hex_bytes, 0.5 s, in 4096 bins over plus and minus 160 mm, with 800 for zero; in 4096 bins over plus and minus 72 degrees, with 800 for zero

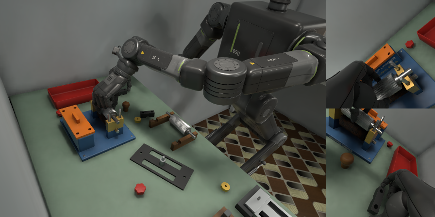R -124 524 799, 5 100 -6, -79 0 -62, 48, tips 15 3 125, 15 89 125, 6 44 74, -10 40 66, -21 39 59. L -137 456 572, 3 100 -4, 79 0 62, 19, tips 15 -23 124, 15 -70 125, 7 -44 64, -9 -41 57, -22 -41 52. Base. Camera 544, 9 60 80, 99 -14 0

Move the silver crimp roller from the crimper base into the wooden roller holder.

8177FE73A8008008007E88008008008008008008008008008008008008008008007DC804585800800800F2A8008008008008008008007F37F97F47F77F7800800800800800800
